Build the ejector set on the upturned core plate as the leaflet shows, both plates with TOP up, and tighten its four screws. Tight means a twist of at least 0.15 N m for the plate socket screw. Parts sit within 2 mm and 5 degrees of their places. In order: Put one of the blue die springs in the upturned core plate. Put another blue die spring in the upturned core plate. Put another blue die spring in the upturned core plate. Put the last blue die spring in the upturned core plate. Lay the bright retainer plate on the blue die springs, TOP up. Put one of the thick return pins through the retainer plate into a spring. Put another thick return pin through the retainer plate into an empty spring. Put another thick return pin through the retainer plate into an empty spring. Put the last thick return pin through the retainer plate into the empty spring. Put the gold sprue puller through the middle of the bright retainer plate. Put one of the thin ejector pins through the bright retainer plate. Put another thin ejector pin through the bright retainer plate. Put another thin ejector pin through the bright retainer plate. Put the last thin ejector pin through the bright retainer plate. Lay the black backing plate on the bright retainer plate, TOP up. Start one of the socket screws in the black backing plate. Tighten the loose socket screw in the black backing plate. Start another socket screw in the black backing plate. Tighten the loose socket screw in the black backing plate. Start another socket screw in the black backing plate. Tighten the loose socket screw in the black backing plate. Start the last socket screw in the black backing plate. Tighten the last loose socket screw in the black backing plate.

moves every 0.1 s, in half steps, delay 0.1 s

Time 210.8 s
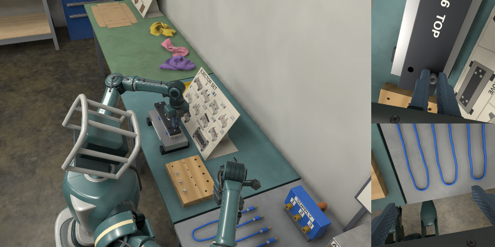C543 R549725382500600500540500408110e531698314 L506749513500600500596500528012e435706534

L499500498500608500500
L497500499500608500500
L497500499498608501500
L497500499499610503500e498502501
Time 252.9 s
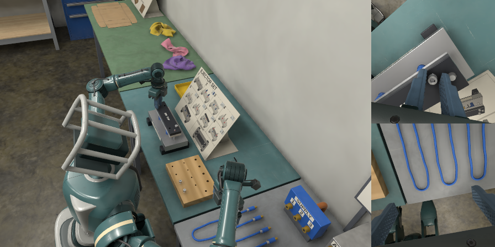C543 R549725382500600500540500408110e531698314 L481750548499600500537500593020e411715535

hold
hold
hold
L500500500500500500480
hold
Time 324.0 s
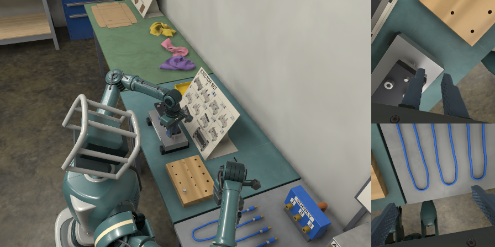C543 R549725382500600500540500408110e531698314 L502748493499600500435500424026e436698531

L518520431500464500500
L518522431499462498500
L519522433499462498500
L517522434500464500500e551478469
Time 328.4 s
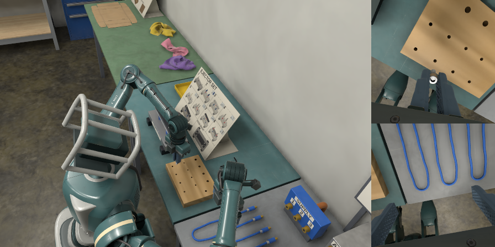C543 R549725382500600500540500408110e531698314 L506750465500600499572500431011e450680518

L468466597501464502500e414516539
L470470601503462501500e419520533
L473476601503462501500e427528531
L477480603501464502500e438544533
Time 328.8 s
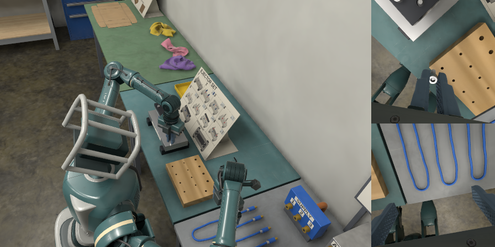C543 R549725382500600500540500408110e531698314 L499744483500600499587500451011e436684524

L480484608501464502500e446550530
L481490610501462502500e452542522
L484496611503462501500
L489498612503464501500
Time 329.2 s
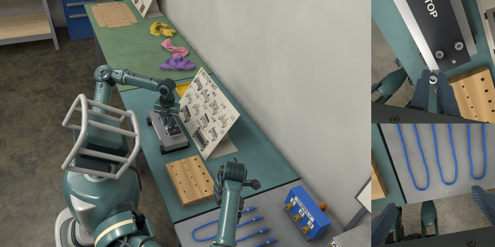C543 R549725382500600500540500408110e531698314 L494740506499600499597500476011e424693530

L490502614501464502500
L490504614501464502500
L490504614503464501500
L490504609503466501500
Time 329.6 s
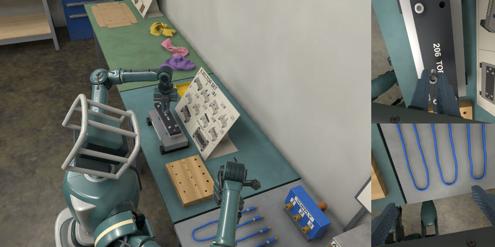C543 R549725382500600500540500408110e531698314 L492741530499600499600501503011e418700533

L493504593502470499500
L495504570503470501500
L497500540503444501500
L500500514501412502500
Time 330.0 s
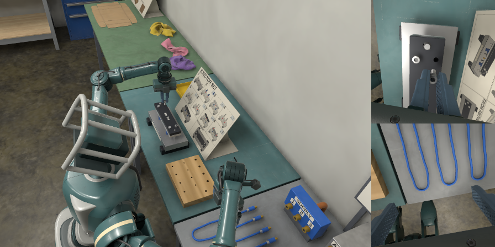C543 R549725382500600500540500408110e531698314 L490741551499600499595501532011e419702533

L501500502501396502500
L500500500502394499500e499492498
L500500500502396499500
L500500500500404500500
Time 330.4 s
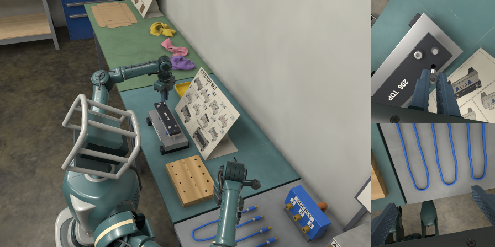C543 R549725382500600500540500408110e531698314 L490741551499600500545500589011e419701533

L500500500500440500500
L500500500500478500500
hold
hold
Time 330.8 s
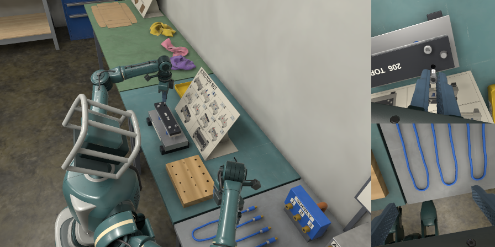C543 R549725382500600500540500408110e531698314 L490741551499600500510500599011e419701533

L500508500
L497518499
L497518499
L498514501
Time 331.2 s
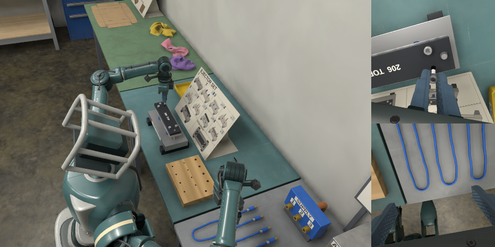C543 R549725382500600500540500408110e531698314 L489743551499600500510500599011e418702533

L500512500
L500510500
L500506500
hold
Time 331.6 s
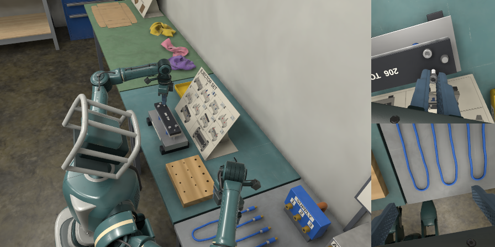C543 R549725382500600500540500408110e531698314 L489746551499600500510500599011e418703534

hold
hold
L500508500
L500516500
L500516500
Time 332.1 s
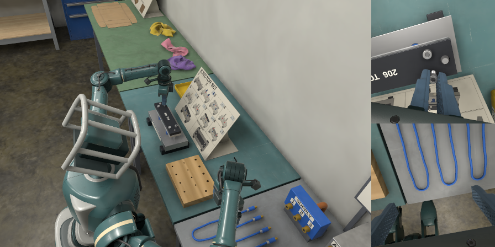C543 R549725382500600500540500408110e531698314 L489748551499600500510500599011e418704534

L500510500
L499506498
hold
hold
L499502498500546500500
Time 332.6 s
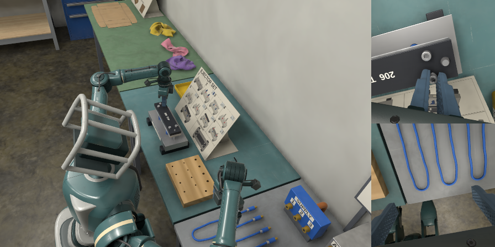C543 R549725382500600500540500408110e531698314 L489749551500600500510500599011e417704534

L499502498500590500500
L499502498498608501500e500502500
L499502498498610501500
L499502498500610500500
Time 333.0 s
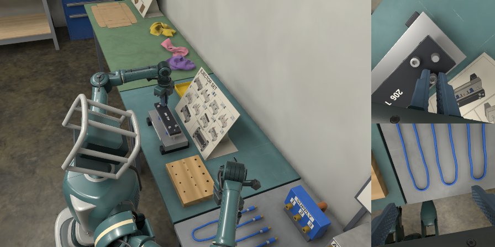C543 R549725382500600500540500408110e531698314 L489749552500600500567500574011e417705534

L498502497499610503500e500502500
L498502497499610503500
L498502497498610501500
L498502497498608501500e500500500
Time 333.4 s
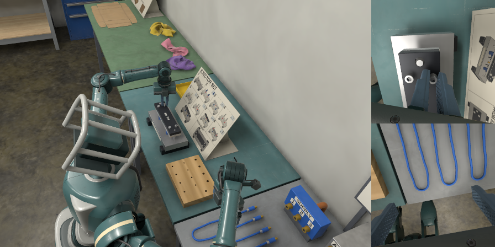C543 R549725382500600500540500408110e531698314 L490749552500600500600500501011e417706534

L497502495499610503500
L495502496499610503500
L495502496498610501500
L495502496499610503500e500500500
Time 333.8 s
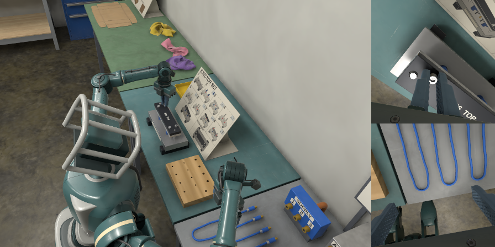C543 R549725382500600500540500408110e531698314 L490749552500600500570500428011e418707534

L495502496499610503500
L494502499499610503500
L494502499499610503500e500500500
L494502499499610503500
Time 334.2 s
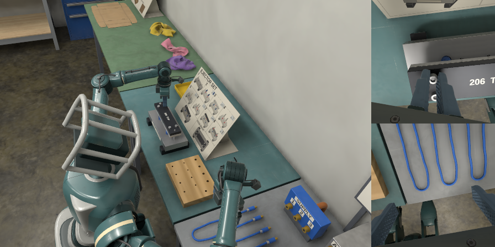C543 R549725382500600500540500408110e531698314 L490749551501600500495500400011e418707535

L494502499499610503500
L494502499501610502500
L494502499501610502500e500500500
L496502500501610502500
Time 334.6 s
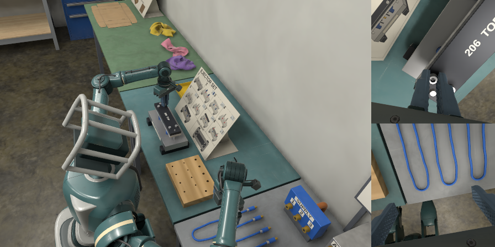C543 R549725382500600500540500408110e531698314 L490749551500600499423500436011e418708535

L496502500501608502500
L496502500501608502500
L496502500501610502500e500498500
L497502502501612502500
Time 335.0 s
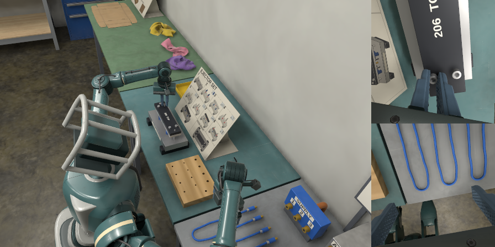C543 R549725382500600500540500408110e531698314 L490749551500600500401500512011e418709535

L497502502501610502500
L498500501500608500500
L498500501500602500500e500498500
L498500501501564502500
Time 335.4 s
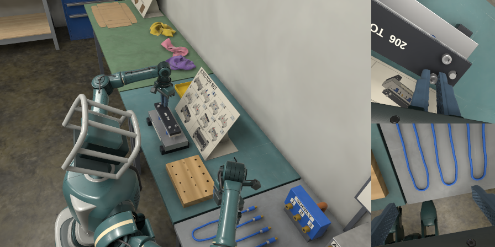C543 R549725382500600500540500408110e531698314 L489749551500600499441500581011e418709535

L498500501501522502500
hold
hold
L500500500500500500510
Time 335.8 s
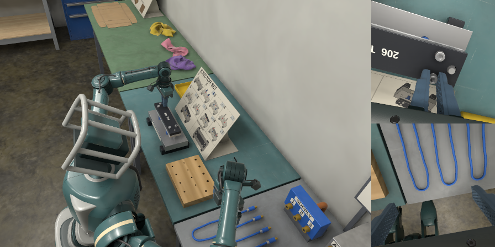C543 R549725382500600500540500408110e531698314 L489749551499600500458500591011e418709535

L500500500500500500509
L500500500
hold
L500500500500492500500
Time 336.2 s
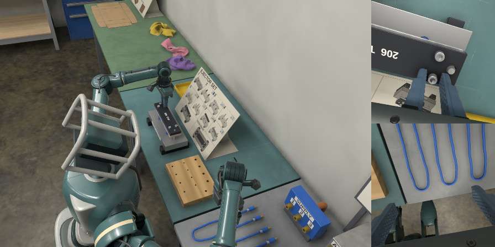C543 R549725382500600500540500408110e531698314 L489749551499600500458500591020e418709535

L500500500500454500500
L500500500500414500500
L500500500500394500500
L500500500500392500500e499494498
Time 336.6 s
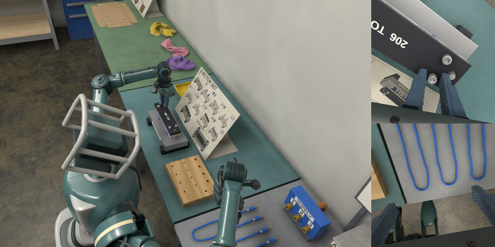C543 R549725382500600500540500408110e531698314 L489749551500600500423500564020e418709535

L500500500500392500500
L500500500500390500500
L500500500498392501500
L500500500500392500500e502492499
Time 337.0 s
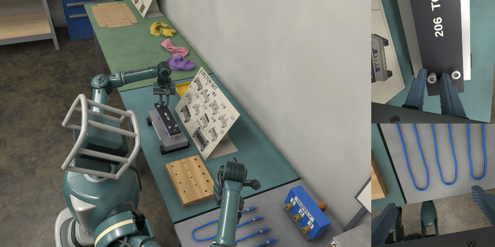C543 R549725382500600500540500408110e531698314 L489750551499600500401499487020e418709535

L500500500500392500500
L500500500500392500500
L500500500500390500500
L500500500500392500500e499494498
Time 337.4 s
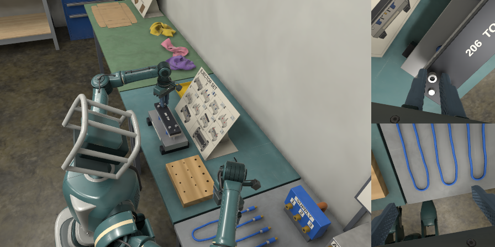C543 R549725382500600500540500408110e531698314 L489749551500600500451500413020e418708535

L499500498498392501500
L500498500500390500500
L500500500500392500500
L500502500500392500500e499494498
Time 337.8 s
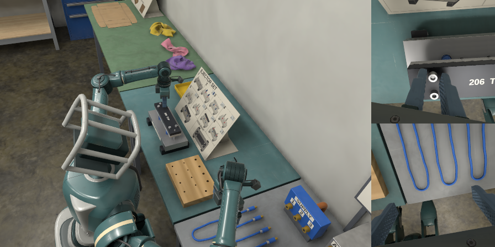C543 R549725382500600500540500408110e531698314 L489749551500600500520500402020e418707535

L500502500500392500500
L500498500500390500500
L500500500500390500500e499494498
L500500500500392500500
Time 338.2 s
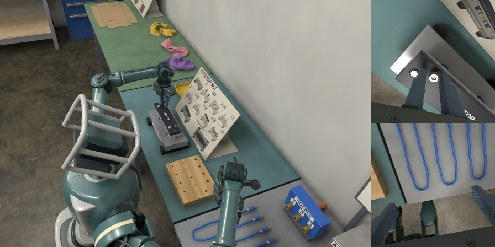C543 R549725382500600500540500408110e531698314 L489749551499600500585500448020e417707534

L500500500500392500500
L500500500500392500500
L500500500500392500500e499494498
L500500500500392500500
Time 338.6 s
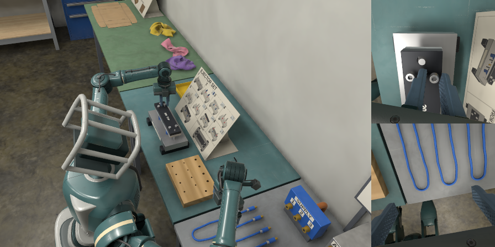C543 R549725382500600500540500408110e531698314 L489750551499600500596501527020e418706534

L500498500500392500500
L500500500500392500500e496494498
L498502501500392500500
L500500500502398499500
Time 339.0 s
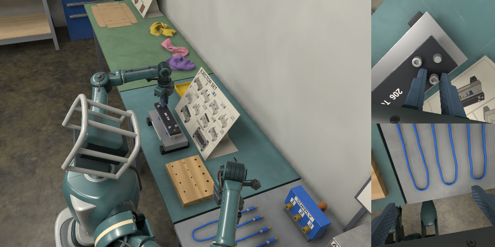C543 R549725382500600500540500408110e531698314 L489750551499600499547501588020e417705534

L500500500500436500500
L500500500500478500500
hold
hold
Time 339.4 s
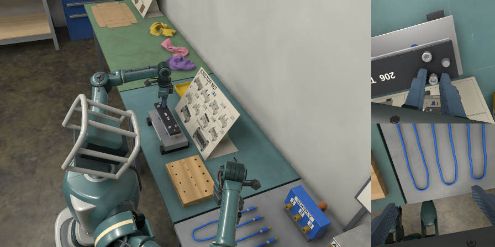C543 R549725382500600500540500408110e531698314 L489750551499600500510500600020e417705534

L500500500500500500480
hold
hold
hold
